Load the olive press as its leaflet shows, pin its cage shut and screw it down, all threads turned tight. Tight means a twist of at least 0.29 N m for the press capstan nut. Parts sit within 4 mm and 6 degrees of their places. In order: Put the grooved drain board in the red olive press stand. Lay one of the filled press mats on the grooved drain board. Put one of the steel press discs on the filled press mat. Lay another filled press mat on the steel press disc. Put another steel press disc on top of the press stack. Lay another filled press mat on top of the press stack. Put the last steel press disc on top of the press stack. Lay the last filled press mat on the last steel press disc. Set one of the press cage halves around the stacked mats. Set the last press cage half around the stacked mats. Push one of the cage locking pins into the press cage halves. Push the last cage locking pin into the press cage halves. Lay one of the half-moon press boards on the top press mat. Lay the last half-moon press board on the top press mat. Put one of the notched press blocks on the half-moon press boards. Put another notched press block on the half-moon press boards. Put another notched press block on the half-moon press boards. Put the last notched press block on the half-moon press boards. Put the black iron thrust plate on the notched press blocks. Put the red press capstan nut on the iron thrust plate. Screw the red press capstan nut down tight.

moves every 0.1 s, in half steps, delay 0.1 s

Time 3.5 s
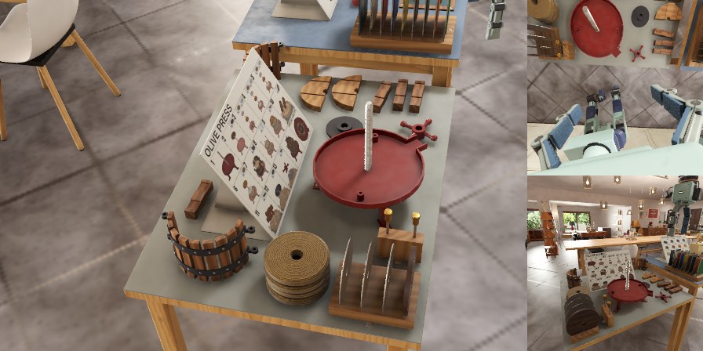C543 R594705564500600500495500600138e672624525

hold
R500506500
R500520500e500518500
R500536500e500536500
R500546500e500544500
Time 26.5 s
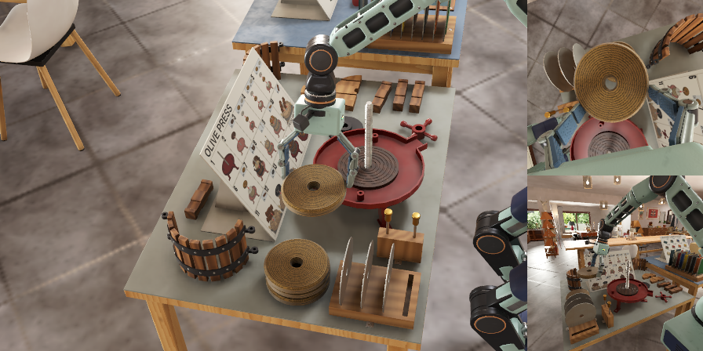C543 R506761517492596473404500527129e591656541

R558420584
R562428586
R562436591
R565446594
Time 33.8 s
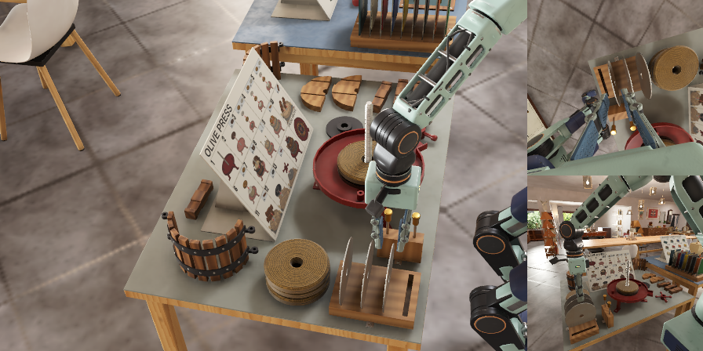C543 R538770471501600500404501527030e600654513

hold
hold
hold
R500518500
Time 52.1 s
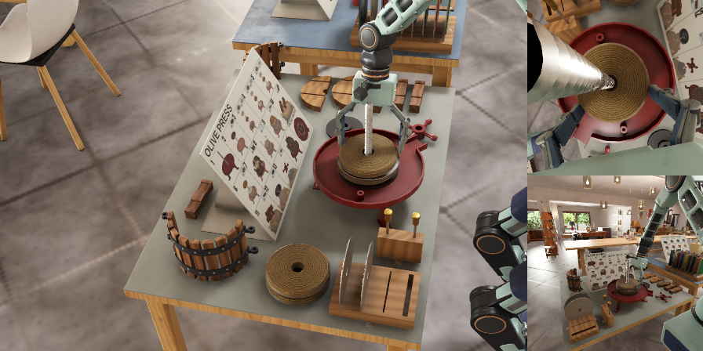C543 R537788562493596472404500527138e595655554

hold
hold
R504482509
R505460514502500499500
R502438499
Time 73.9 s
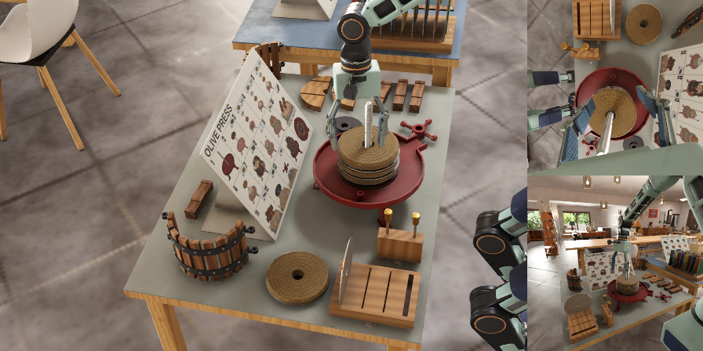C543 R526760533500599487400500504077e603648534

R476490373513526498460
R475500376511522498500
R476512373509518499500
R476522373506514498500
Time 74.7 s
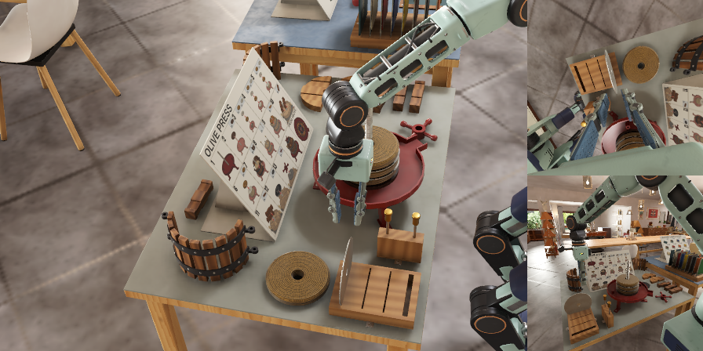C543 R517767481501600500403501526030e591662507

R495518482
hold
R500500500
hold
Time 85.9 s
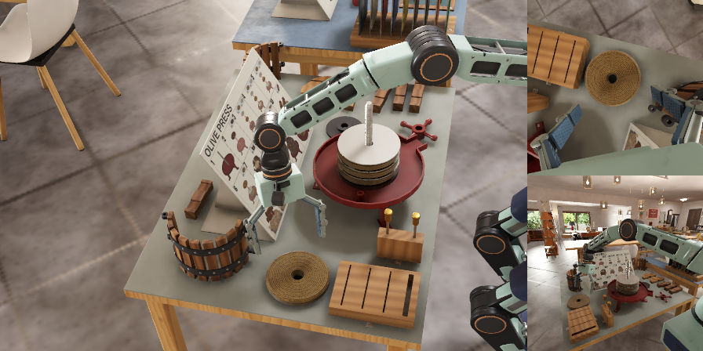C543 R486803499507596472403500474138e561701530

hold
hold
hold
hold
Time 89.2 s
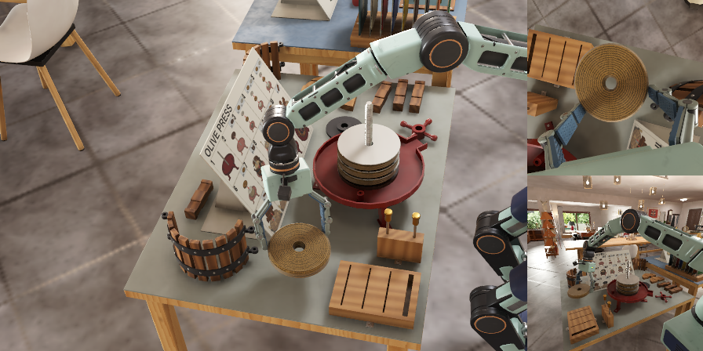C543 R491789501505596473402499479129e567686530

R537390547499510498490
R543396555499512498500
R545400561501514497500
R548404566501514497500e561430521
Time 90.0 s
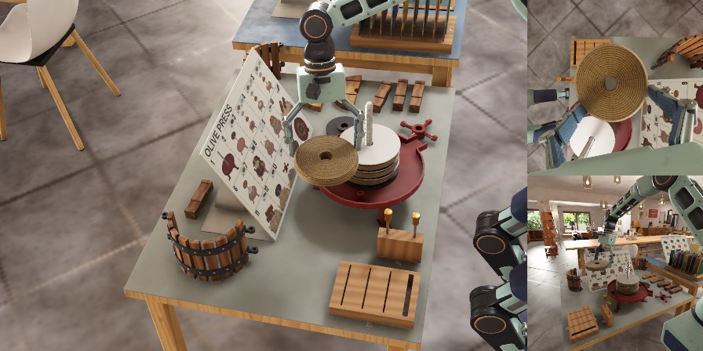C543 R511749528499596472400499500128e595653540

R567440590501518497500
R569450593501520497500
R572464594499522498500
R571480592499520498500
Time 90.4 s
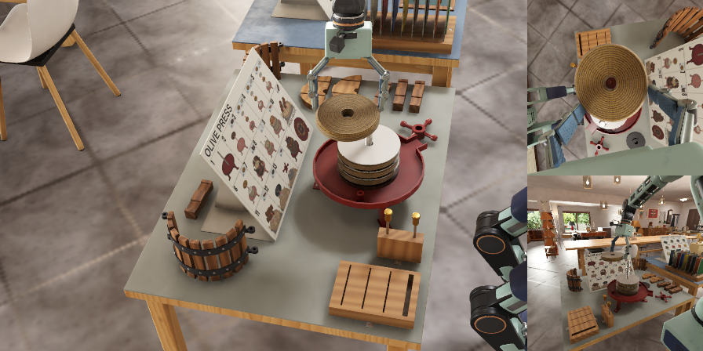C543 R526739547495596472401500515128e610644545

R565494587501518497500
R547508565501514497500
R528516537499510498500
R511512516
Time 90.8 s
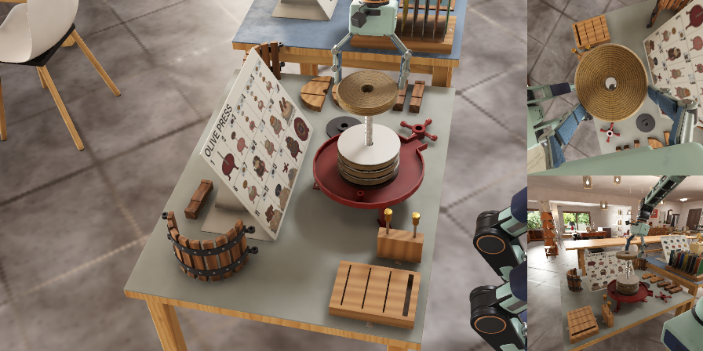C543 R537740561493596473403501526128e617642547

hold
hold
hold
hold
R502508499
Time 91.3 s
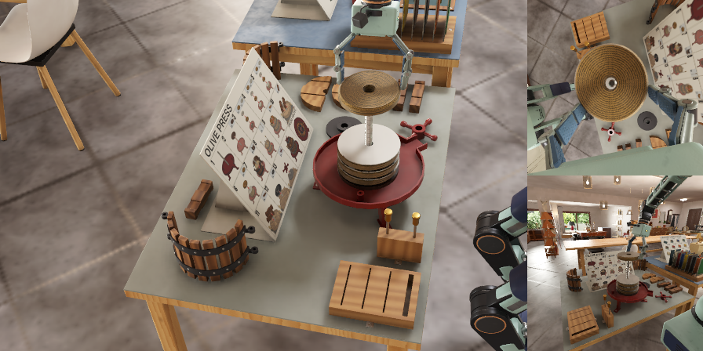C543 R537740562494596473404501526128e617642547

R502518499499500503500
R500526500
R500526500
R500530500
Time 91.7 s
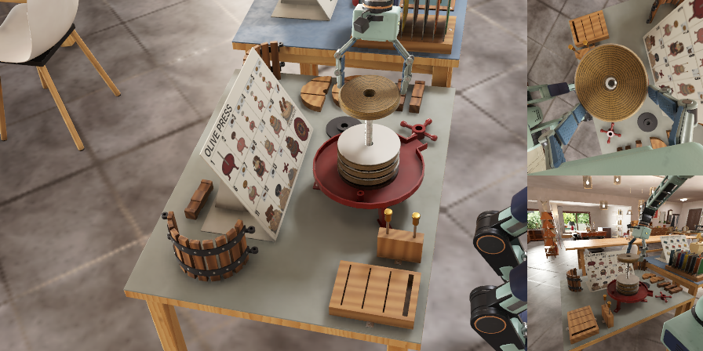C543 R537745562492596473404500526128e616642548

R500536500
R501554502
R501572502
R500582500
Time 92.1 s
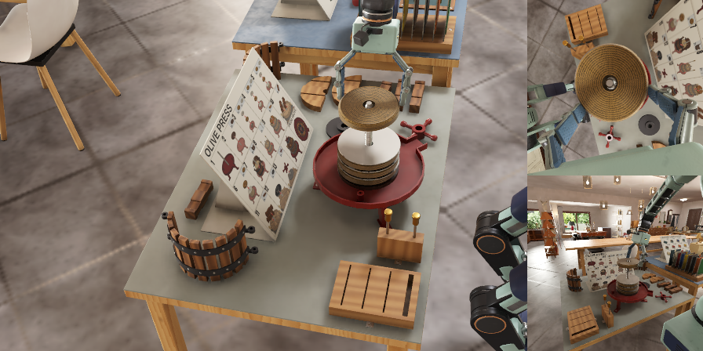C543 R537755562493596473403500526128e611644550

R500586500e455522509
R500568500
R500544500
R501526502
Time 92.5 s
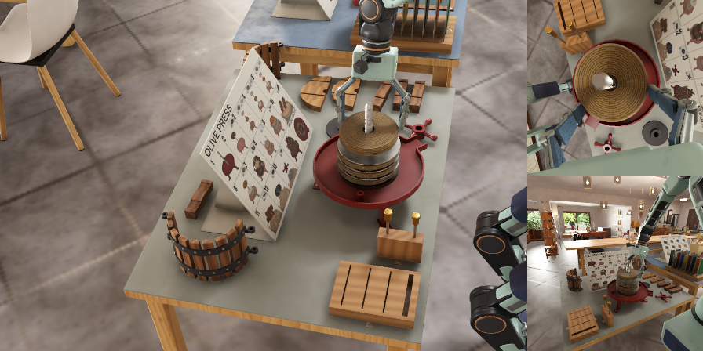C543 R537772562493596473404500526128e603649552

R501518502
R500510500
hold
hold
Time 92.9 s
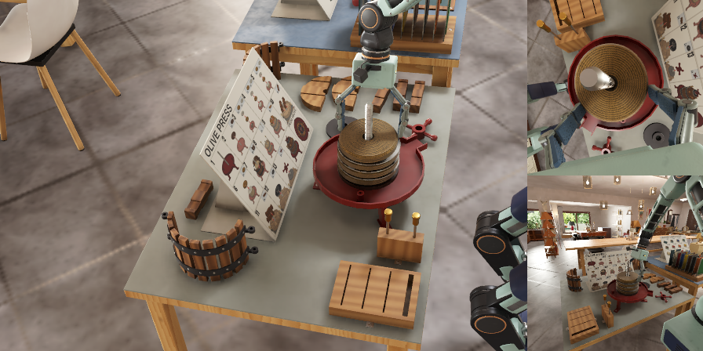C543 R537775562493596473404500526128e602650552

R500498500
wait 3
R500500500500500500510
hold
hold
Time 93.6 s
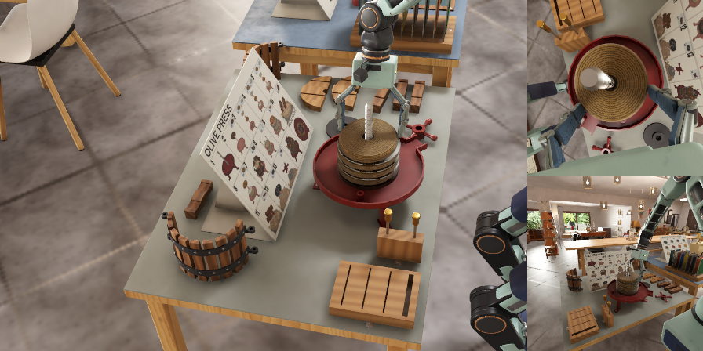C543 R537775562493596472404500526134e602650552

hold
hold
hold
R502488506
R504474512
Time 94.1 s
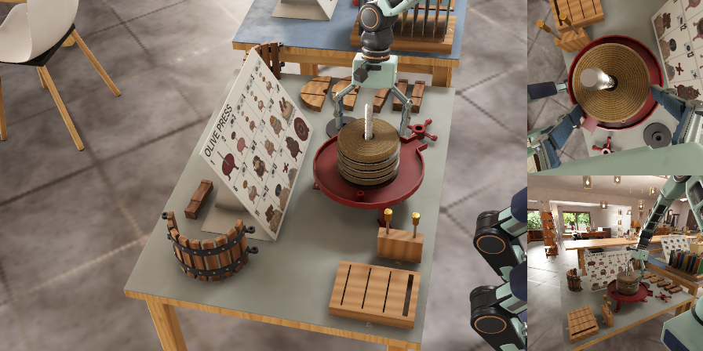C543 R537775562493596472404500526138e602649552

R504460512
R505454507
R502456503
R501468502
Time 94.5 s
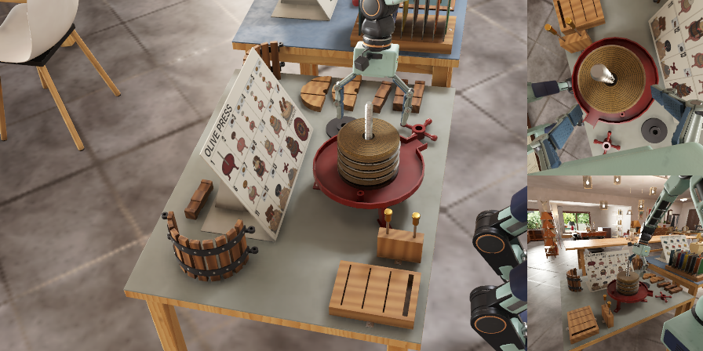C543 R538766564492596473404500526138e607646551

R500484500
hold
hold
hold
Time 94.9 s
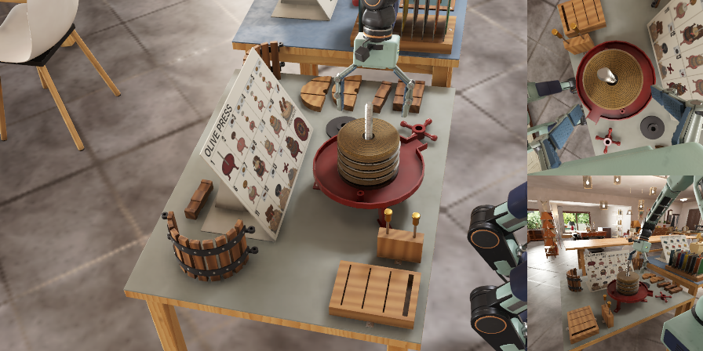C543 R538763564493596473404500526138e608646551

B503498500
B512494500
B526488499
R497502502 B538482499
B547477498
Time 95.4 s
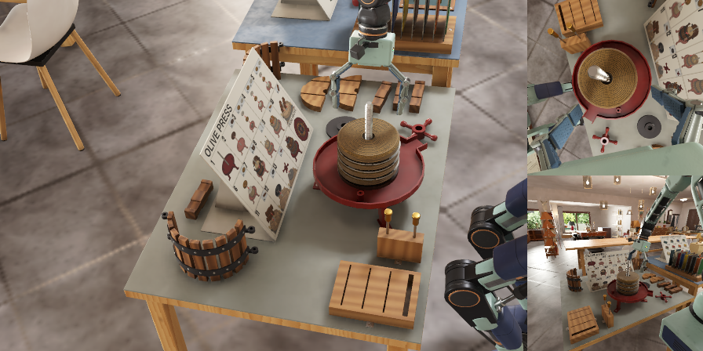C543 R532763570492596473404500527138e600646558

B552475498
B554474498
B550476499
B543479499
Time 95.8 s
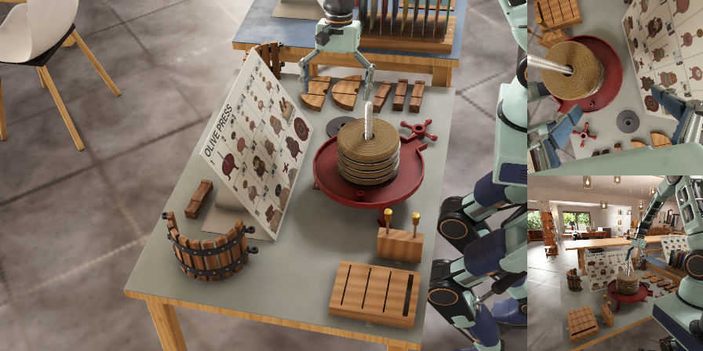C543 R513763587493596473404500527138e581646575

B534483499
B522489499
B509496500
hold
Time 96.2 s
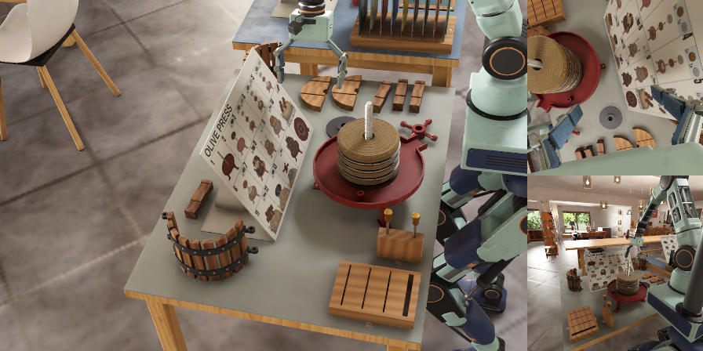C543 R502763597493596472404501527138e572646583

hold
hold
hold
hold
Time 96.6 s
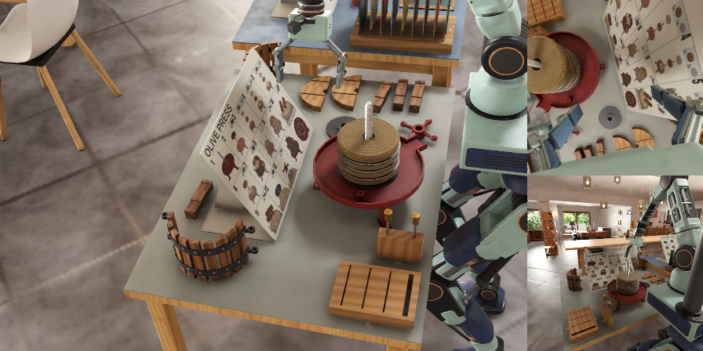C543 R502763596492596473404500527138e572646582

R500484514
R499466533500500500460
R492454562500500500460
R485452586500500500460
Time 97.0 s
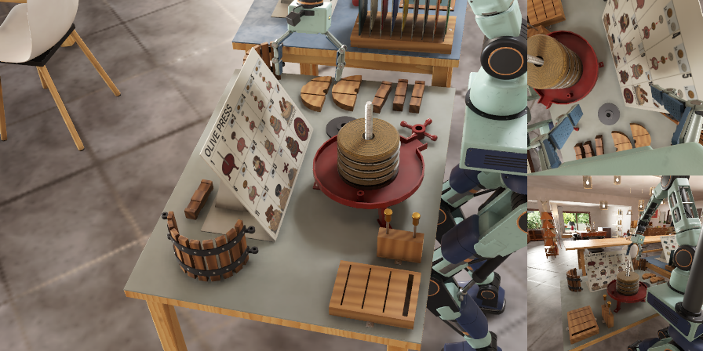C543 R502757603492596473404500527133e573646584

R472458603500500500460
R459470605502496499460
R446486604506486498460
R435502599510472498460
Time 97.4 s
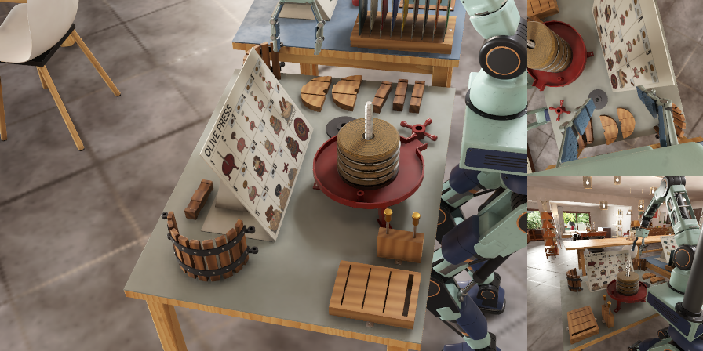C543 R493750626494596474403500522079e564654594

R425520592516458499461
R417536580519448499500
R412550569521442502500
R411564558523440506500
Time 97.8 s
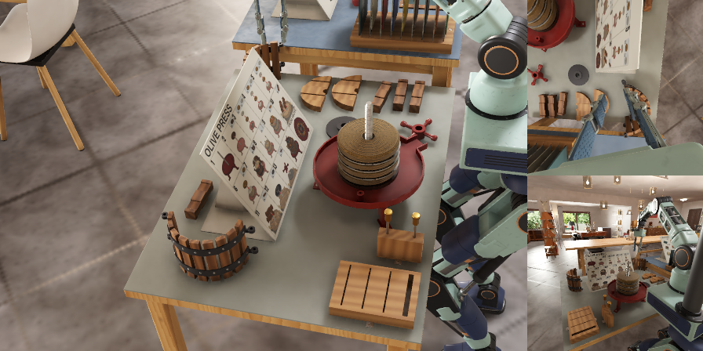C543 R476756644503599486401501486040e546675605

R418574540522444507500
R429576528517450507500
R451566517512466506500
R472546510506484505500
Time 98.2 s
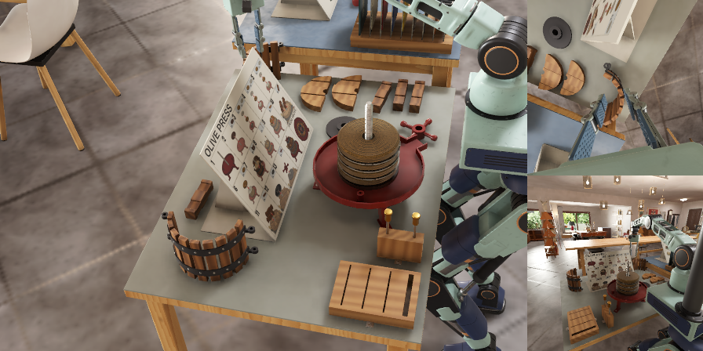C543 R462771651502600498412501453040e537694608

R487524502503494505500
R494508499502498503500
hold
hold
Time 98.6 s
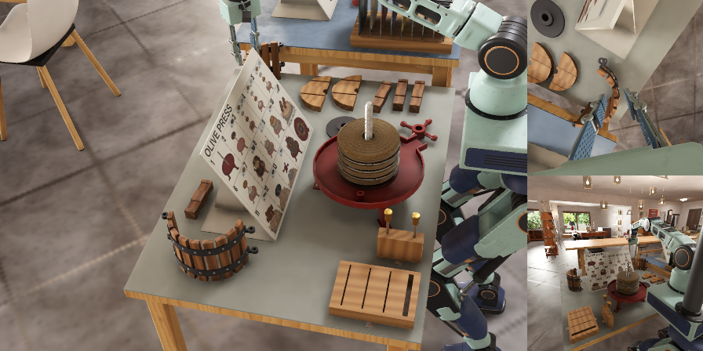C543 R460774651500600500413500451040e536695608

hold
R498516501
R497530502500502500500
R497542502
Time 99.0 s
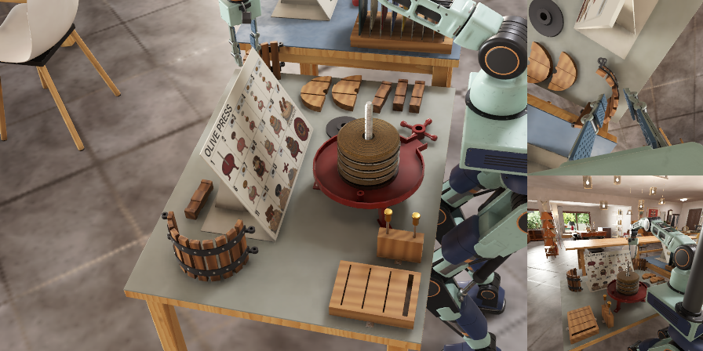C543 R460777651500600500413500451040e536696608

R498540501
R500536500
R500528500
R500516500
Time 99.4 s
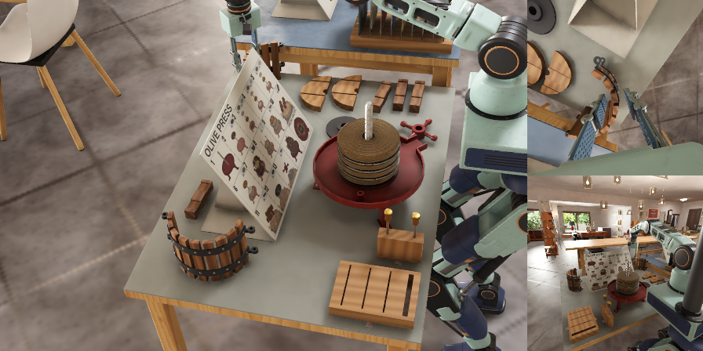C543 R460785651500600500413500451040e535699609

hold
hold
R501500502500500500460
hold
R500500500
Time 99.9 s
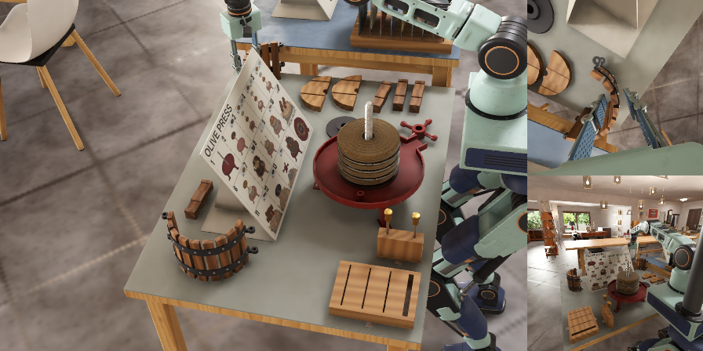C543 R460786652500600500413500451037e535699609

hold
hold
hold
hold
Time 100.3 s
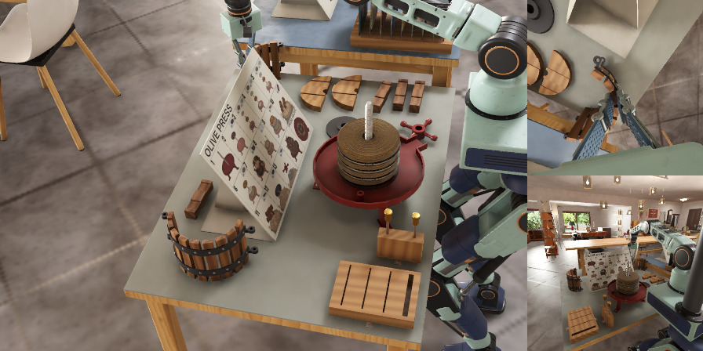C543 R460786652500600500413500451010e535699609

hold
R500476500
R502446499
R503406498e506466488
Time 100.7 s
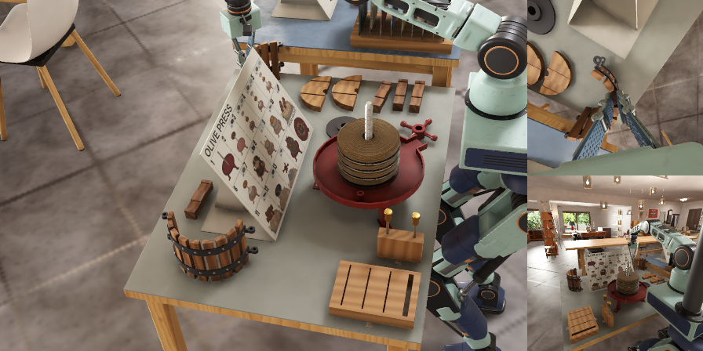C543 R460781651500600499413500451010e536697609

R508380494
R514370485
R522372480502502499500
R528376470
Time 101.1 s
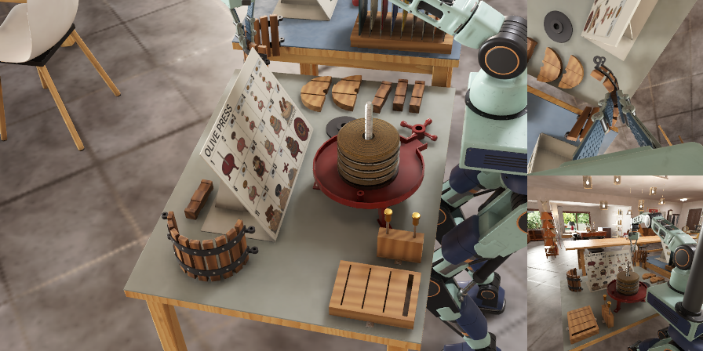C543 R463755649500600499412500452010e539686605

R534378464
R541382457500502500500
R546386451
R549394441
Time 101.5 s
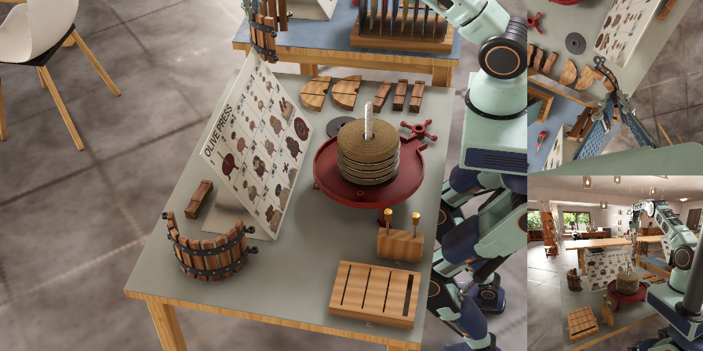C543 R471730640500600499412499453010e549668598

R551400433502502499500
R553406426
R554412420499502498500
R554420413499504498500
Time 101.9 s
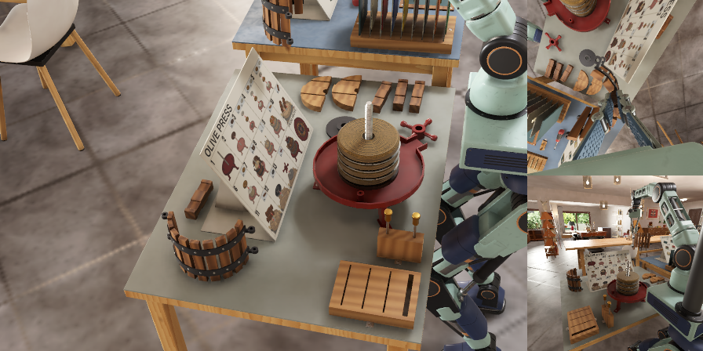C543 R482709624499600499411499454010e562653588

R554430406
R550438397502502499500
R548448391
R546462385499502498500
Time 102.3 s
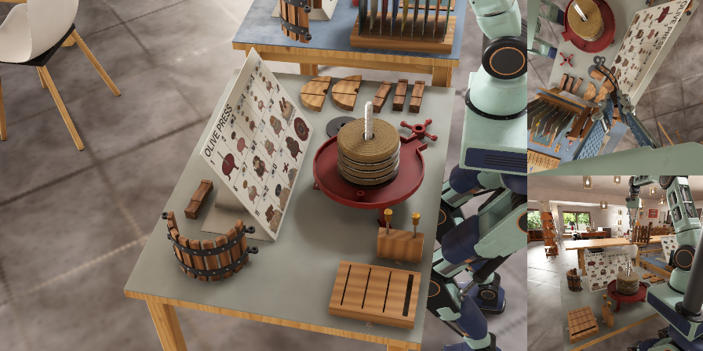C543 R494696602500600500410500456010e577643577

R542476382
R536494384500502500500
R530512386
R523532393
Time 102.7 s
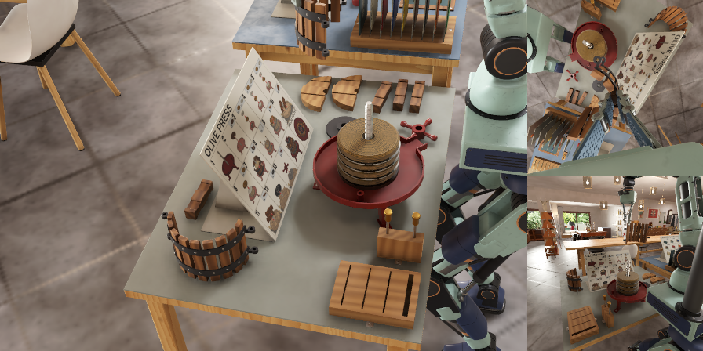C543 R502694577499600500409499458010e590638570

R517552405
R511572414
R509584425
R505598441
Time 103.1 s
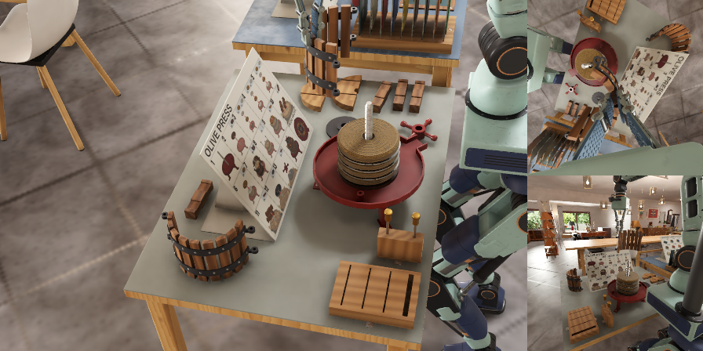C543 R505709559499600500409499458010e593637568

R502612450
R499618464
R499620474e465510485
R500620483
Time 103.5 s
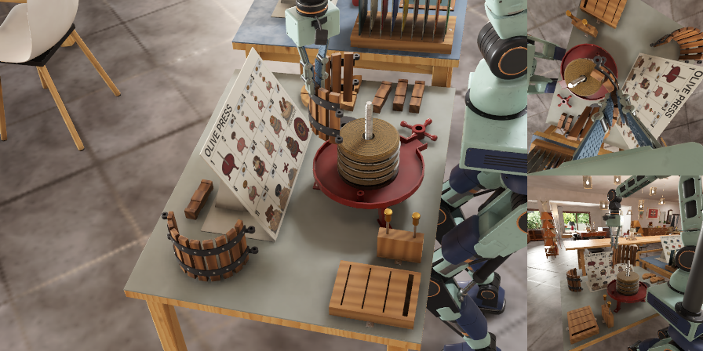C543 R505735550500600499409499458010e589639565

R499612488
R500584497
R500552500
R500522500
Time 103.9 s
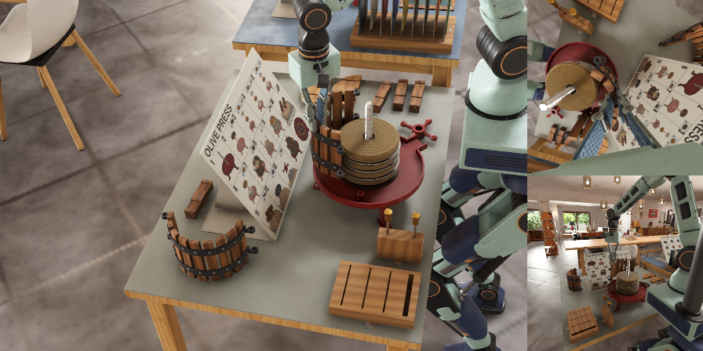C543 R505755548500600499409499458010e581641564

R500506500
hold
hold
R501496502502500499500
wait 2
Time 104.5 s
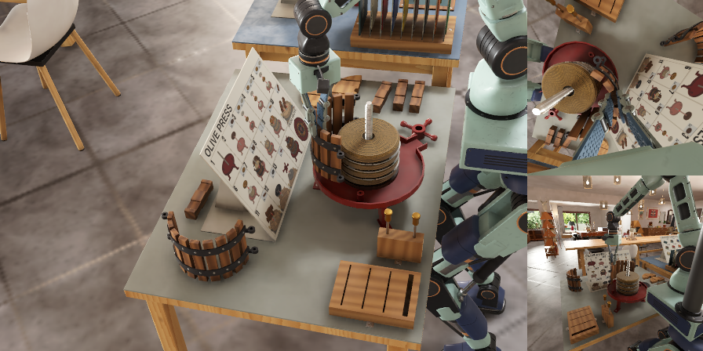C543 R506756548500600499409500458010e580641564

hold
R514508495503500498500
R529516492505500497500
R536520489505500497500
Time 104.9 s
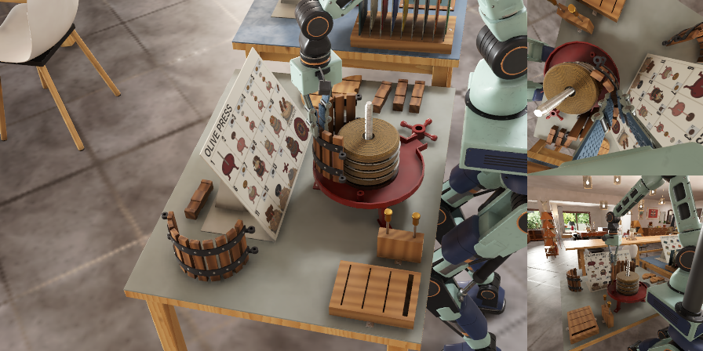C543 R508758548501600501409501458010e581641563

R538520491
R531518493502500496500
R524514493
R515512494
